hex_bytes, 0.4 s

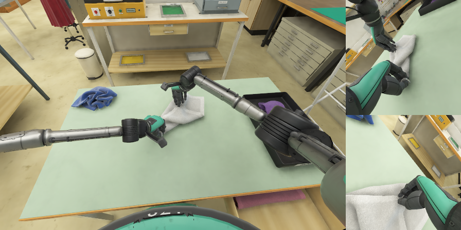R 29 537 506, 7 98 -16, -39 17 91, 0, tips 16 37 126, 21 53 126, 3 50 127, -12 47 121, -28 49 109. L -59 559 338, 4 100 8, -47 9 -88, 0, tips 18 -45 122, 24 -57 125, 4 -53 124, -13 -50 122, -28 -52 109. Base. Head -6 49. Camera 1379, 0 78 62, 100 0 0

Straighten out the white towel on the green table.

7FE7D0794800800800FFF83A9C67037EC72579080B7827C1800800800800800800800800800800800800FFF800800800800800800800800800800800800800800800800800800800800
